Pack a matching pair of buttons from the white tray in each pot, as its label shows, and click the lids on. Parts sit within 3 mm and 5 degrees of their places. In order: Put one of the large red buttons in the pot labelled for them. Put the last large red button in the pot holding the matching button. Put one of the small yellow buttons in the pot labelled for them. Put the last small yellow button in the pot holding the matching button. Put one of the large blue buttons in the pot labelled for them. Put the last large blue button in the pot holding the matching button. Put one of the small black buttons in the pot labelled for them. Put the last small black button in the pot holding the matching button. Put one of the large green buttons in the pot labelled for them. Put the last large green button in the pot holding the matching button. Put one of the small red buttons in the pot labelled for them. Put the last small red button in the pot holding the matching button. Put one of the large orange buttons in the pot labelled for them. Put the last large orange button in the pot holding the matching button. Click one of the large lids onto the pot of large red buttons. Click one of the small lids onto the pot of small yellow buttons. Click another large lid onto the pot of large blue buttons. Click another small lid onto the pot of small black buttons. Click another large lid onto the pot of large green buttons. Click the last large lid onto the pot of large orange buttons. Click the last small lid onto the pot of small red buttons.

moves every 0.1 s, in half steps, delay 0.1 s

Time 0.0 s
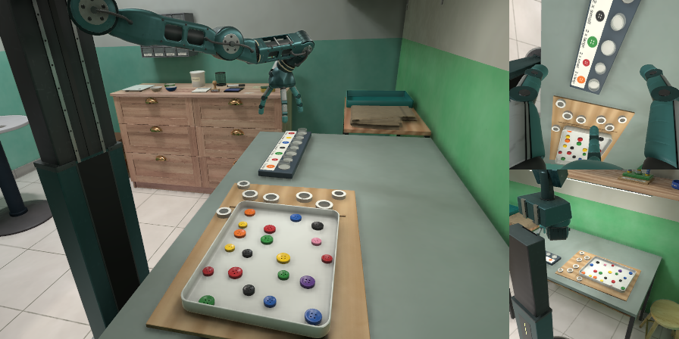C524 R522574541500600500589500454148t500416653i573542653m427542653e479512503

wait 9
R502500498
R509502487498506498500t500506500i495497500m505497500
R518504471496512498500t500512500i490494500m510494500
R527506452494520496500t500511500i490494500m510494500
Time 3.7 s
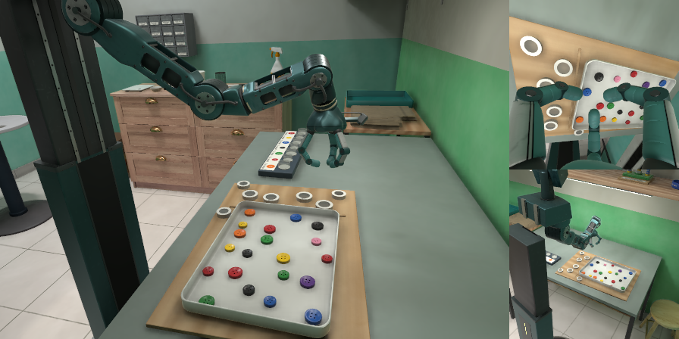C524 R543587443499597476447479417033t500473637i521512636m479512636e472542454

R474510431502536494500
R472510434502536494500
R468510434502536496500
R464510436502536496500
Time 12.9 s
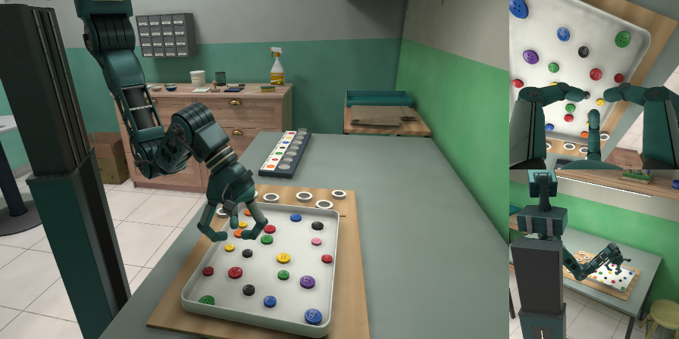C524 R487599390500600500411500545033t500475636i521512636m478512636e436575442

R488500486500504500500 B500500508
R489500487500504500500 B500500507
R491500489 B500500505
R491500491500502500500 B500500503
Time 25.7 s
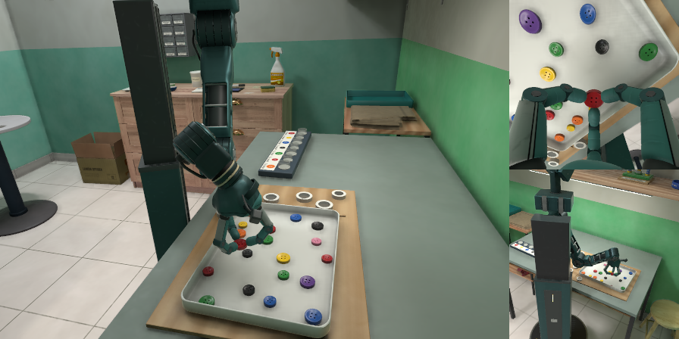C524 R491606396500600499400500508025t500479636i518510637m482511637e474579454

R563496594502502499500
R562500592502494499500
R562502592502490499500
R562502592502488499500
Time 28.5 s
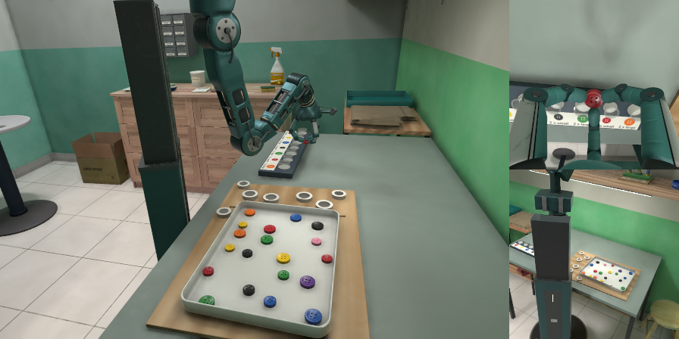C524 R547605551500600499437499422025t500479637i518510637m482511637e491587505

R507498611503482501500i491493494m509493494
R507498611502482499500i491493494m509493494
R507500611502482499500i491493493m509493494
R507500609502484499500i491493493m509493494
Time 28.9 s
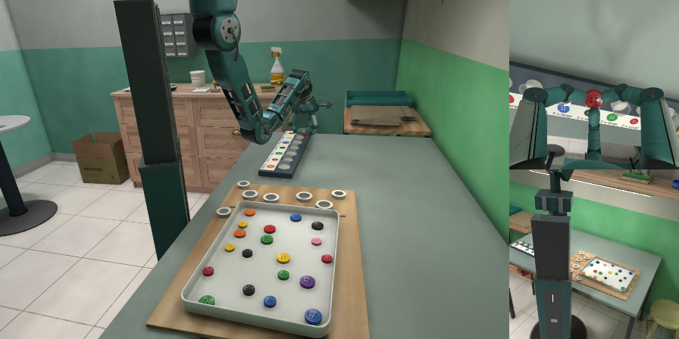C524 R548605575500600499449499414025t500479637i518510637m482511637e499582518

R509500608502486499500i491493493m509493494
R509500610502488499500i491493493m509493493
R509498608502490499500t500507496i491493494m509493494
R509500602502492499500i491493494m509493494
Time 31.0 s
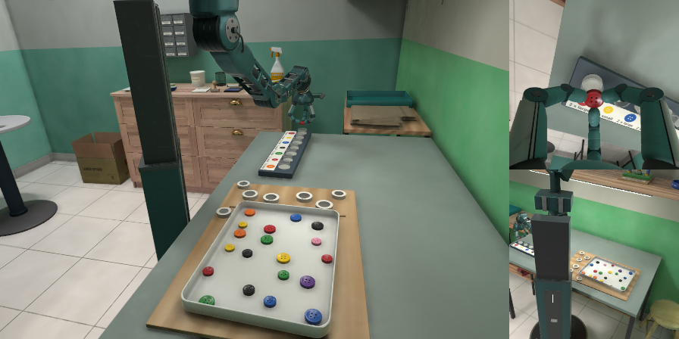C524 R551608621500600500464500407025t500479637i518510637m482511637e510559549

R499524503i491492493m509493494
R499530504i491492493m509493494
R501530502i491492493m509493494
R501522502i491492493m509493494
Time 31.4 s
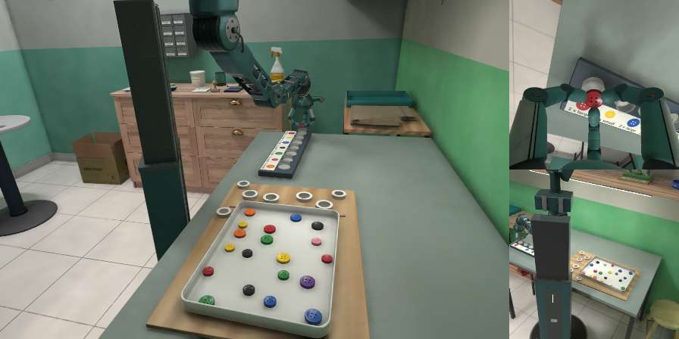C524 R551612621500600500464500407025t500479637i518510637m482511637e509559549

R500512500i491492493m509493494
Ri491492493m509493494
Ri491492493m509493494
Rt500507495i491492493m509493494
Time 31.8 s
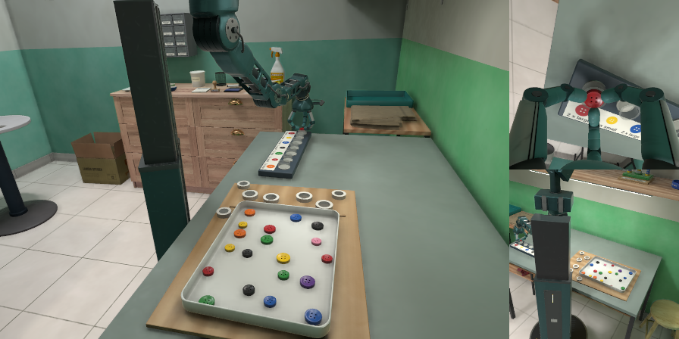C524 R551615621500600500464500407025t500479637i518510637m482511637e509559549

Ri491492493m509493494
Rt500504498i495496497m504496497
Rt500500501i499500500m501500500
Rt500499500i501500500m499500500
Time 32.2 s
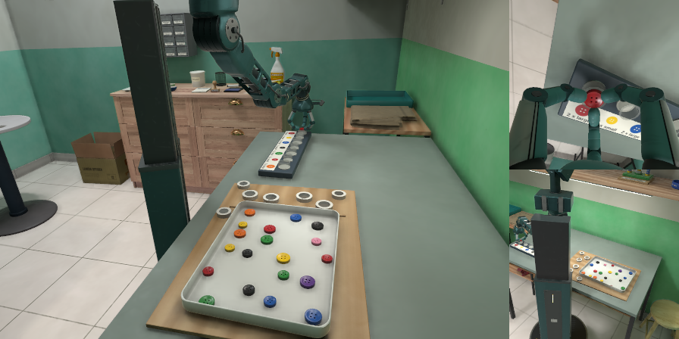C524 R551616621500600500464500407025t500479637i518510637m482511637e509559549

Rt500498500i502501500m498501500
Rt500497500i503502500m497502500
Rt500496500i503502500m497502500
Rt500496500i503502500
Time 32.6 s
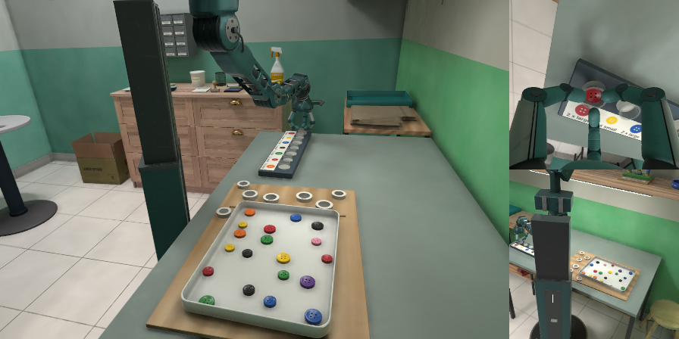C524 R551616621500600500464500407028t500478637i519511637m480511637e509559549

Rt500496500
hold
hold
Rt500501500
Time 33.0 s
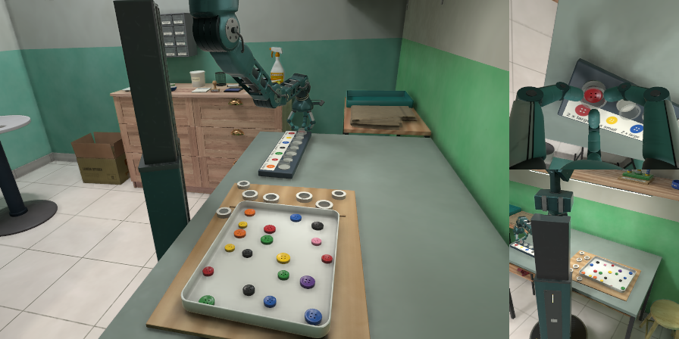C524 R551616621500600500464500407034t500473637i522513637m479512637e509559549

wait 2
R499490498
R500478492
R498474467500502500500
R495476439500504500500t500501500
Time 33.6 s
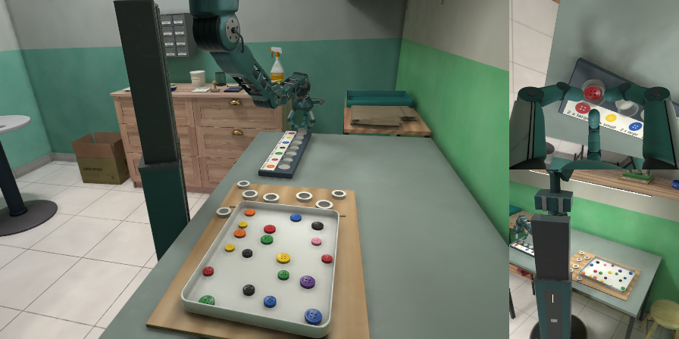C524 R550613620500600500464500407034t500474637i522513637m478512637e509562547

R492484413500506500500
R491492396500508500500
R489500390498510501500
R489502390498512501500
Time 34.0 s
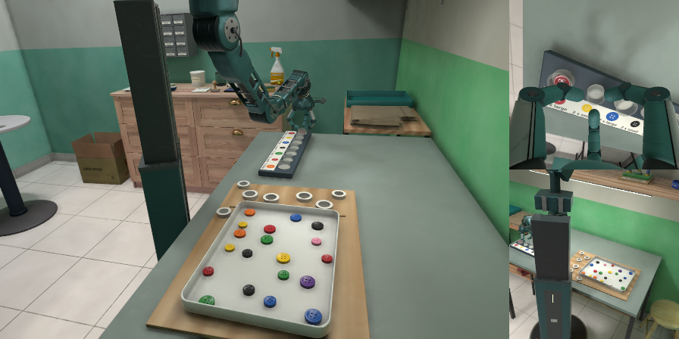C524 R549610603500600501460501408033t500475637i522513637m478512637e505572536

R491502392498514501500
R491500392498514501500
R491500390498514501500
R489502390498516501500
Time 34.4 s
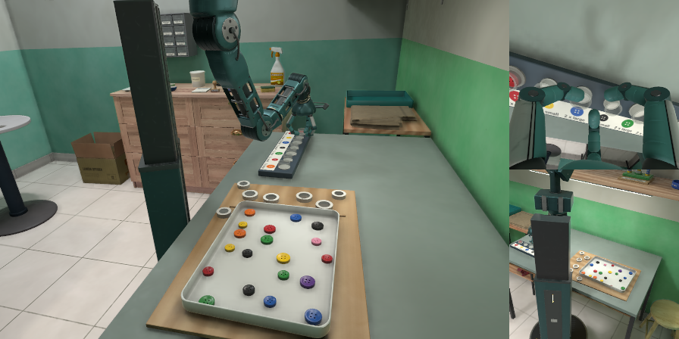C524 R547610580500600501452501413033t500475637i522513637m478512637e498581520

R489502390498520501500
R491500392498522501500
R491500392498522501500
R491502392498522501500
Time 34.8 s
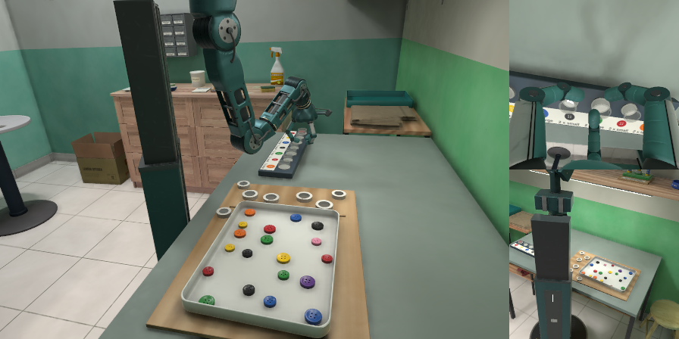C524 R544610553501600501438501421033t500475637i522513637m478512637e487587503

R491502392498524501500
R489500390498526501500
R489500390498526501500
R491502392498526501500
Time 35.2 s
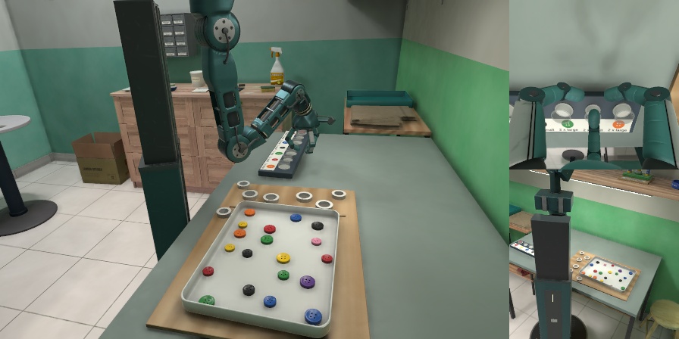C524 R542610532500600501426501432033t500475637i522513637m478512637e479589496

R491502392498528501500
R491500392498528501500
R491500392498526501500
R491502392498526501500
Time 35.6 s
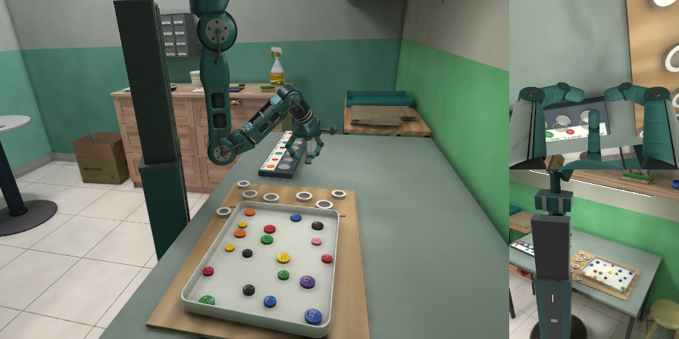C524 R540610509500600501414500449033t500475637i522513637m478512637e470589494

R491502390498526501500
R489500390498528501500
R483500392498528501500
R477502392498526501500
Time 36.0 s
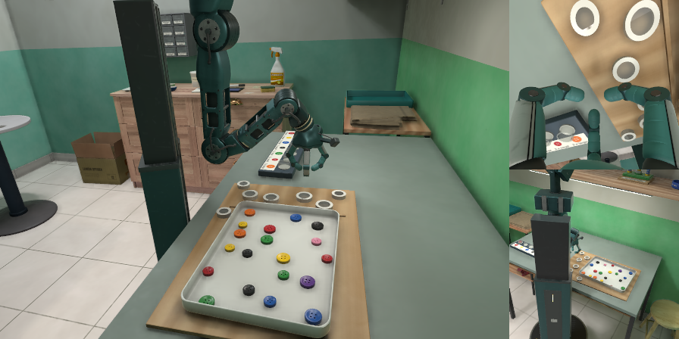C524 R537610485500600501406500467033t500475637i522513637m478512637e468589496

R467502395498526501500
R456500400498526501500
R447500403498526501500
R442500407498528501500
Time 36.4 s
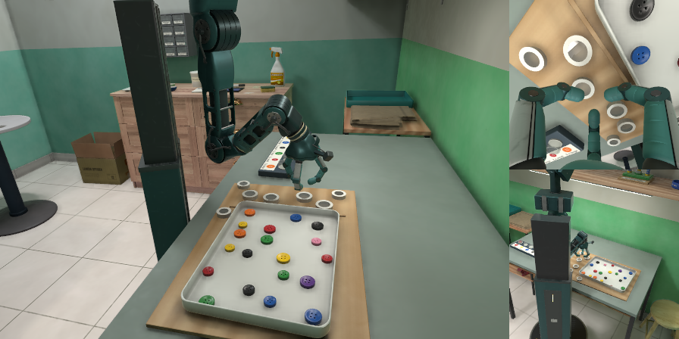C524 R530610463500600501401500486033t500475637i522513637m478512637e471589497

R438500408498528501500
R437502411498526501500
R440506414499526503500
R446514421499526503500
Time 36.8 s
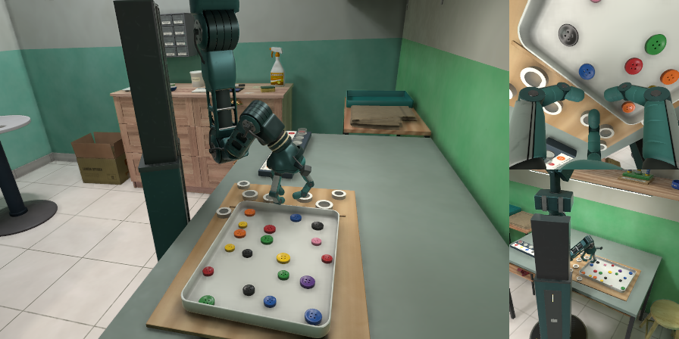C524 R516610444501600501400501507033t500475637i522513637m478512637e475589494

R458524438499522503500
R470532459498518501500
R485530478498512501500
R495522491
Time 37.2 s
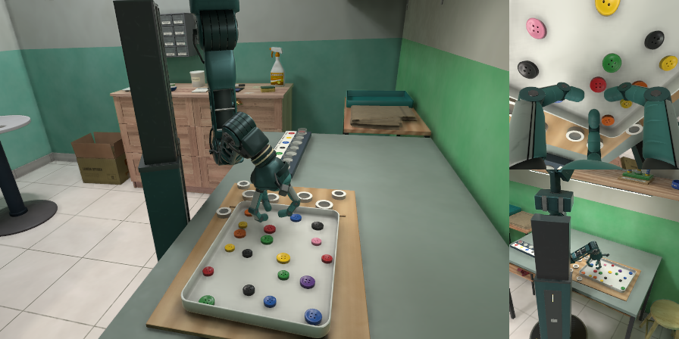C524 R507615430501600501403500523033t500475637i522513637m478512637e476589490

R499512498
hold
hold
hold
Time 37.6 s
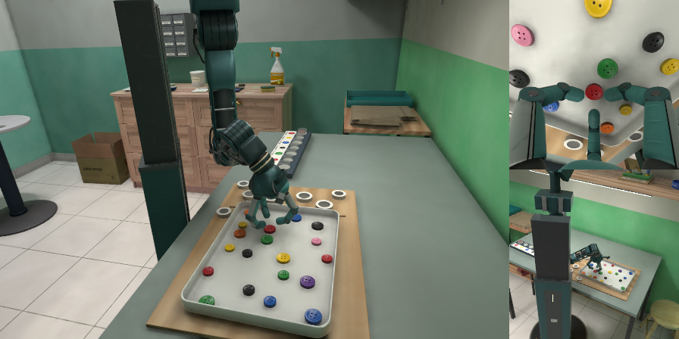C524 R506618429500600500403500525033t500475637i522513637m478512637e475589491

hold
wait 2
R501506502
R501512502
R500518500
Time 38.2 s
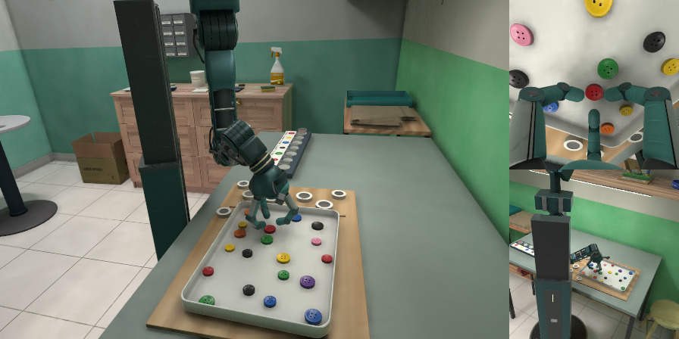C524 R506619429500600500403500525033t500475637i522513637m478512637e475589492

R498522501
R498520501
R500514500
hold
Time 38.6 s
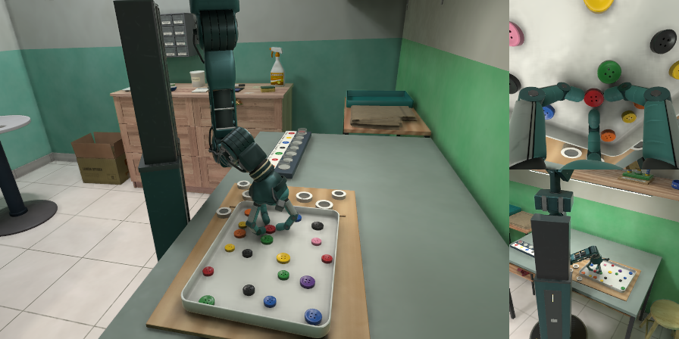C524 R506623429500600500403500525033t500475637i522513637m478512637e475589494

hold
hold
Rt500505500i495497500m505497500
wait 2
Rt500499500i499500500m501500500
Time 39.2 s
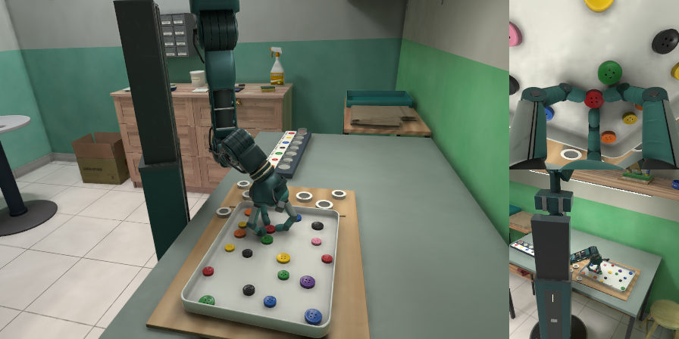C524 R506623429500600500403500525027t500479637i519511637m481511637e475589494

Rt500501498i496498497m504498497
Rt500502498i495497497m505497497
Rt500503498m505497497
Rt500504498i494497497m506497497
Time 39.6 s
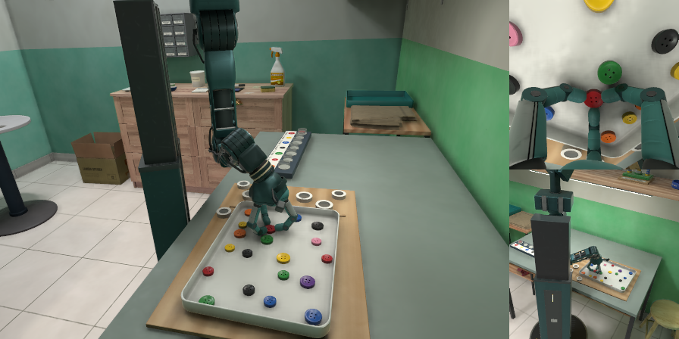C524 R506623429500600500403500525025t500478636i518510636m482510636e475589494

Rt500505498
Rt500505497i493496496m507496496
Rt500506497i492495496m508495496
hold
R500498500t500505497i494496496m507496496
R500490500i493496496
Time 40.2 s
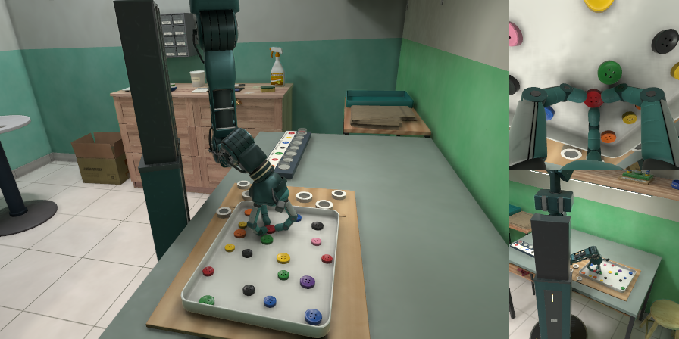C524 R506623429500600500403500525025t500478636i518510637m482510637e475589494

R500480500t500506497i492495495m508495495
R503464503500498500500
R506442506500492500500i493495495
R522438524500486500500
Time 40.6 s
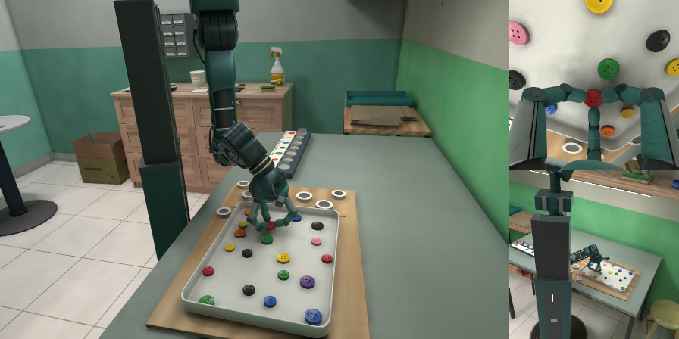C524 R506618430500600500403500525025t500478637i518510637m482510637e475589492

R548454554500478500500t500506496i492495495
R568476575500474500500t500507496m509494494
R573490586502474499500m509494494
R574498588502474499500m509494494
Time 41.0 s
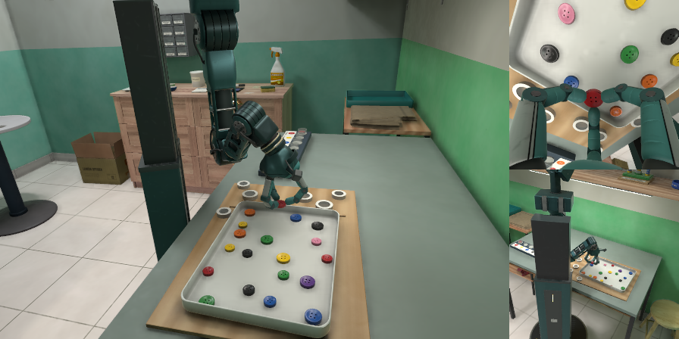C524 R515608440500600499400500510025t500478637i518510637m482510637e476589491

R571502587502472499500
R563502589502472499500
R557500595502474499500
R549500602501474497500
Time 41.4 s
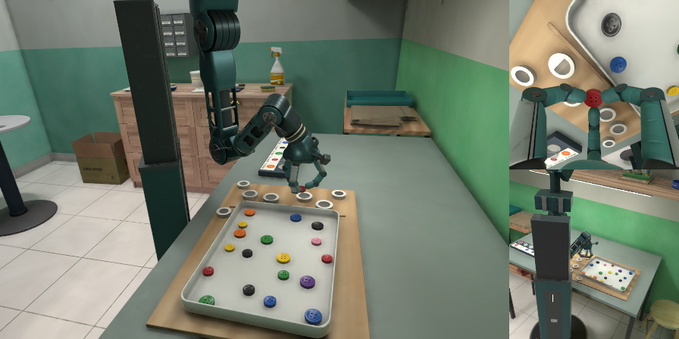C524 R530608459499600500401499489025t500478637i518510637m482510637e474589494

R542502606501474497500
R530502608502474499500
R519502609502472499500
R514500611501472497500
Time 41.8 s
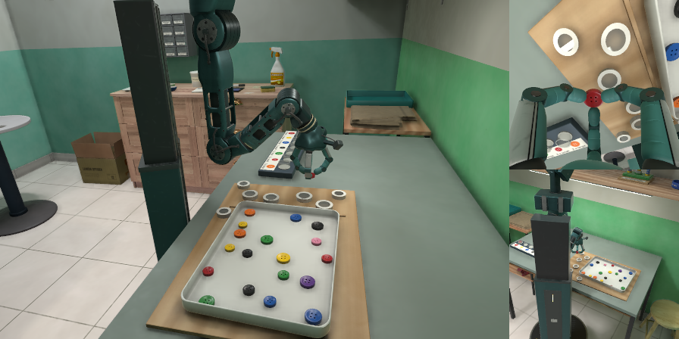C524 R540608485499600499405499468025t500478637i518510637m482510637e472589495

R512500612502474499500
R510502612502474499500
R510502612502474499500
R509500615502472499500
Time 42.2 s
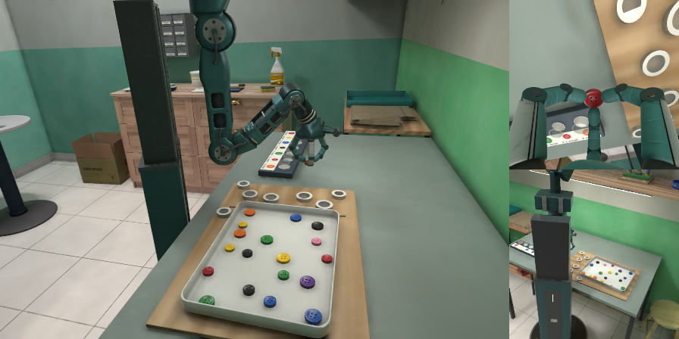C524 R542608505500600499412499452025t500478637i518510637m482510637e473589494

R511500614502472499500
R510502612502474499500
R510502612502474499500
R508500613503472501500
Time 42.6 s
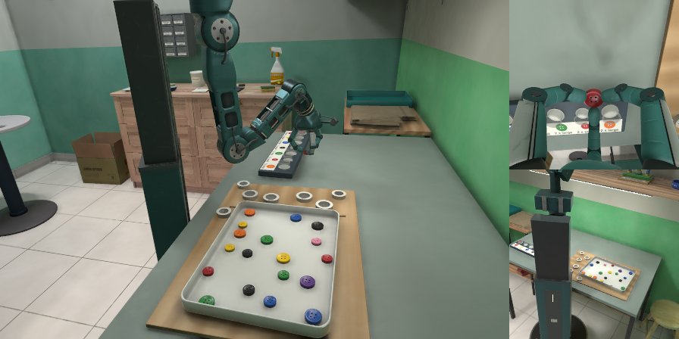C524 R544608530500600499424500435025t500478637i518510637m482510637e481589497

R510500612503472501500
R510500612502474499500
R510500612502476499500
R510500612502480499500t500507495i492494494m509494494
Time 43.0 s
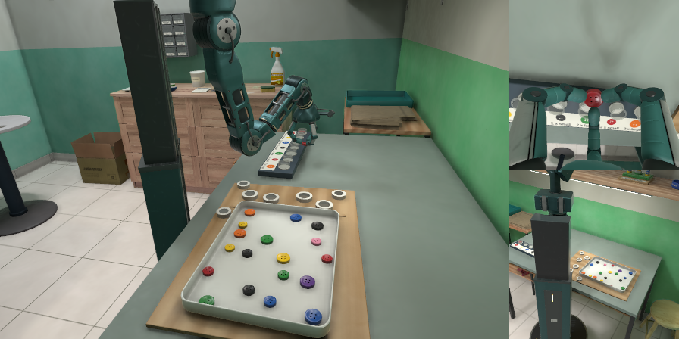C524 R545608554500600499439499421025t500478637i518510637m482510637e491586507

R510500612502482499500i492494494m508494494
R510500612502482499500i492494494m508494494
R509500610502484499500i492494494m508493494
R509500610502488499500i492494494m508493494
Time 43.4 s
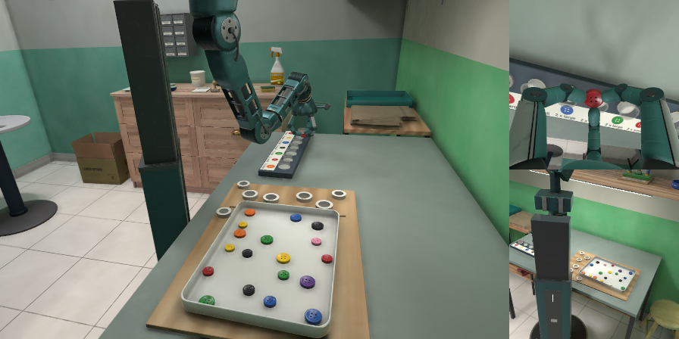C524 R547608579500600499451499413025t500478637i518510637m482510637e499581521

R510500612502488499500i492494494m508493494
R511500610502488499500i492494494m508493494
R509500604502490499500i492494494m508493494
R510502591502492499500i492494494m508493494
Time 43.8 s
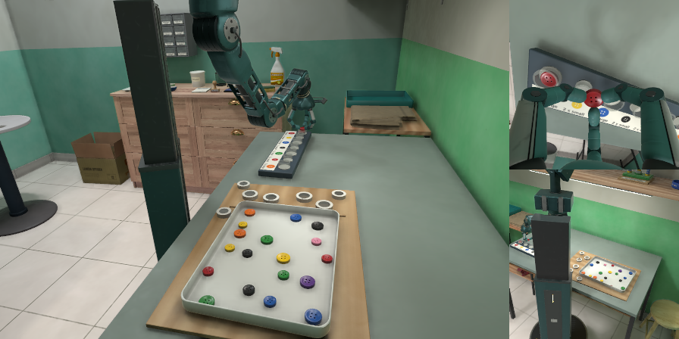C524 R549608603500600499460499408025t500478636i518510637m482510637e505571536

R508506573502494499500i492494494m508493494
R508508552502496499500i492494494m508493494
R505510530i492494494m508493494
R504508513i492494494m508493494
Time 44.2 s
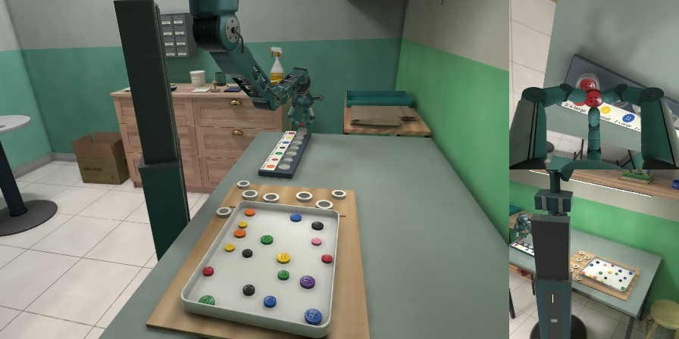C524 R550609620499600499464499407025t500478636i518510637m482510637e509560548

Ri492494494m508493494
R502500499i492494494m508493494
Ri492494494m508493494
Ri492494494m508493494
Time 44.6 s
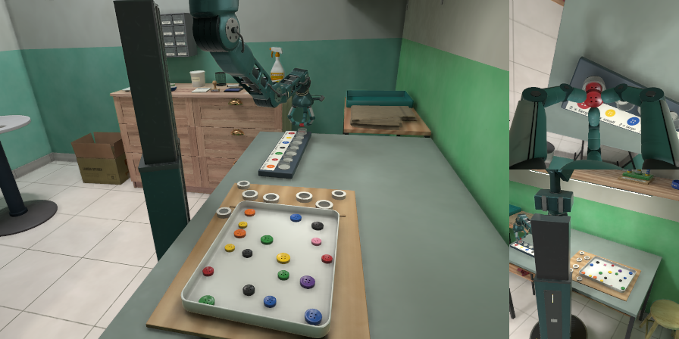C524 R551610621500600500464500407025t500478636i518510637m482510637e509559549

R500500500i492494494m508493494
Ri492494494m508493494
Ri492494494m508493494
Ri492494494m508493494
Ri492494494m508493494
Ri492494494m508493494
R500504500i492494494m508493494
R500510500i492494494m508493494
R500516500i492494494m508493494
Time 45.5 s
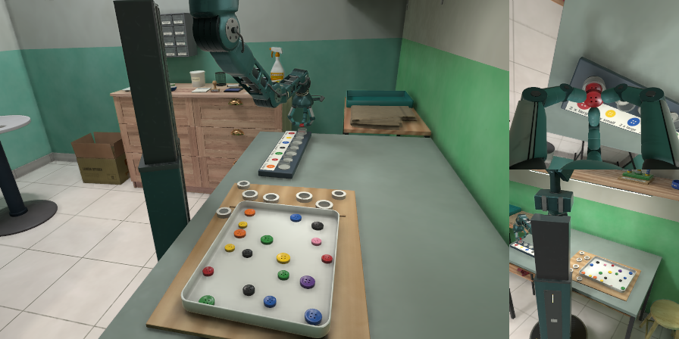C524 R551611621500600500464500407025t500478636i518510637m482510637e509559549

R499520498i492494494m508493494
R499520498i492494494m508493494
R500514500i492494494m508493494
R500506500i492494494m508493494
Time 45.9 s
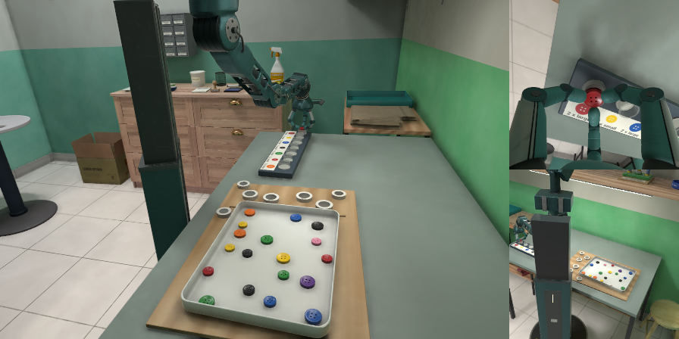C524 R550615621500600500464500407025t500478636i518510637m482510637e509559549

Ri492494494m508493494
Ri492494494m508493494
Ri492494495m508493495
Ri492494495m508493495
Rt500504497i496497497m504496497
Rt500499500i499500500m500500499
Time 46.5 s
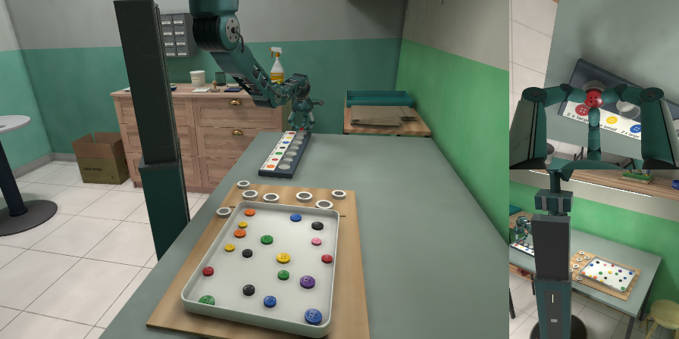C524 R551615621500600500464500407025t500478636i518510637m482510637e509559549

Ri501500500m499501500
Rt500498500i502501500m498501500
Rt500497500i503502500m497502500
Rt500498500
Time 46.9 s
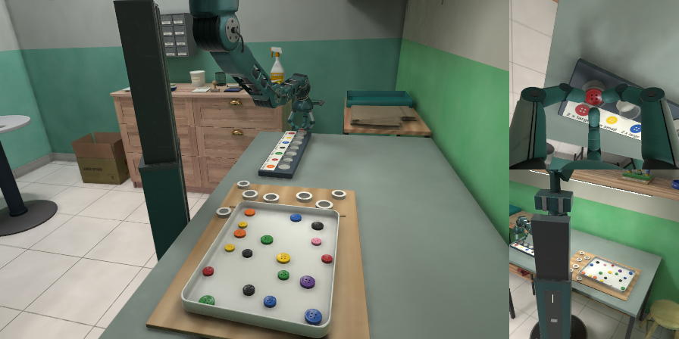C524 R550615621500600500464500407028t500477636i519511637m481511637e509559549

hold
hold
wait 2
R500490500t500495500i504503500m496502500
R501476496t500491503i509505503m491505503
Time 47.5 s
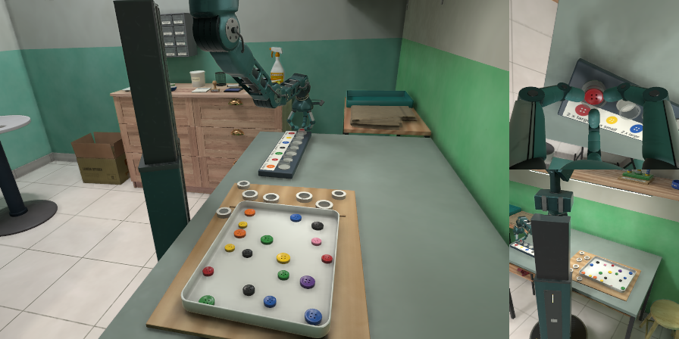C524 R550615621500600500464500407032t500475636i521512637m479512637e509559549

R500460479500502500500t500488508i513507510m487507510
R497454457500504500500t500485515i514508515m486508515
R496464426500506500500m490506512
R494480401500508500500i505503506
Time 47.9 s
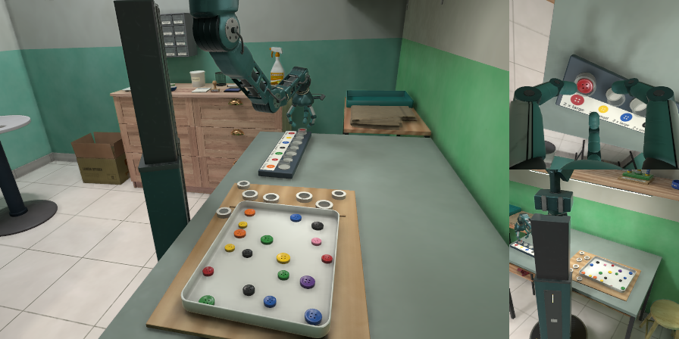C524 R550606612500600501462501408069t500458650i537521651m463521651e508566543

R495494390498510501500t500498503
R495500389498510501500t500499500
R494502389498512501500t500499500
R494502389498514501500
